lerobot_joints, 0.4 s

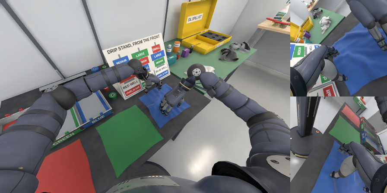R joints 44 52 -41 111 101 -93 -65, 399 -196 43, 0 -1 -100, -43 90 -1, 78, tips 15 0 124, 21 94 125, 4 93 125, -13 94 121, -28 95 107. L joints 77 9 -81 77 78 -57 -4, 553 -119 43, -1 1 -100, -34 94 2, 79, tips 15 0 124, 21 -93 125, 4 -94 125, -13 -94 121, -27 -93 108. Torso joints 640. Base. Head -8 50. Camera 127 -11 507, 64 -9 -77, -14 -99 0
{"right_j1.pos": 43.5, "right_j2.pos": 51.6, "right_j3.pos": -41.2, "right_j4.pos": 111.1, "right_j5.pos": 101.4, "right_j6.pos": -93.5, "right_j7.pos": -64.7, "right_grip.pos": 81, "right_thumb_x.pos": 15.0, "right_thumb_y.pos": 0.3, "right_thumb_z.pos": 124.3, "right_index_x.pos": 21.1, "right_index_y.pos": 93.6, "right_index_z.pos": 125.5, "right_middle_x.pos": 4.1, "right_middle_y.pos": 93.1, "right_middle_z.pos": 125.2, "right_ring_x.pos": -12.8, "right_ring_y.pos": 93.7, "right_ring_z.pos": 121.4, "right_little_x.pos": -28.1, "right_little_y.pos": 94.7, "right_little_z.pos": 107.1, "left_j1.pos": 76.8, "left_j2.pos": 9.1, "left_j3.pos": -81.5, "left_j4.pos": 77.0, "left_j5.pos": 78.2, "left_j6.pos": -57.1, "left_j7.pos": -4.0, "left_grip.pos": 82, "left_thumb_x.pos": 15.0, "left_thumb_y.pos": 0.3, "left_thumb_z.pos": 124.5, "left_index_x.pos": 20.8, "left_index_y.pos": -93.4, "left_index_z.pos": 125.4, "left_middle_x.pos": 4.2, "left_middle_y.pos": -93.5, "left_middle_z.pos": 125.4, "left_ring_x.pos": -12.6, "left_ring_y.pos": -93.5, "left_ring_z.pos": 121.5, "left_little_x.pos": -27.4, "left_little_y.pos": -93.0, "left_little_z.pos": 107.8, "t1.pos": 639.9, "forward.pos": 0.0, "left.pos": 0.0, "turn_left.pos": 0.0, "pan.pos": -7.9, "tilt.pos": 50.0}

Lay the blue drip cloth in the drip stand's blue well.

{"right_j1.pos": 44.1, "right_j2.pos": 51.9, "right_j3.pos": -40.5, "right_j4.pos": 107.0, "right_j5.pos": 102.2, "right_j6.pos": -94.8, "right_j7.pos": -68.6, "right_grip.pos": 82, "right_thumb_x.pos": 15.1, "right_thumb_y.pos": 0.6, "right_thumb_z.pos": 124.2, "right_index_x.pos": 20.7, "right_index_y.pos": 94.4, "right_index_z.pos": 125.2, "right_middle_x.pos": 4.3, "right_middle_y.pos": 93.3, "right_middle_z.pos": 125.7, "right_ring_x.pos": -12.7, "right_ring_y.pos": 93.5, "right_ring_z.pos": 121.1, "right_little_x.pos": -28.0, "right_little_y.pos": 95.1, "right_little_z.pos": 107.6, "left_j1.pos": 76.9, "left_j2.pos": 4.7, "left_j3.pos": -81.9, "left_j4.pos": 72.8, "left_j5.pos": 74.3, "left_j6.pos": -55.7, "left_j7.pos": 1.4, "left_grip.pos": 82, "left_thumb_x.pos": 15.1, "left_thumb_y.pos": 0.2, "left_thumb_z.pos": 124.5, "left_index_x.pos": 21.3, "left_index_y.pos": -94.1, "left_index_z.pos": 125.2, "left_middle_x.pos": 4.3, "left_middle_y.pos": -93.3, "left_middle_z.pos": 125.3, "left_ring_x.pos": -12.8, "left_ring_y.pos": -93.0, "left_ring_z.pos": 122.2, "left_little_x.pos": -27.8, "left_little_y.pos": -95.3, "left_little_z.pos": 107.5, "t1.pos": 639.9, "forward.pos": 0.1, "left.pos": 0.0, "turn_left.pos": 0.0, "pan.pos": -7.9, "tilt.pos": 50.0}
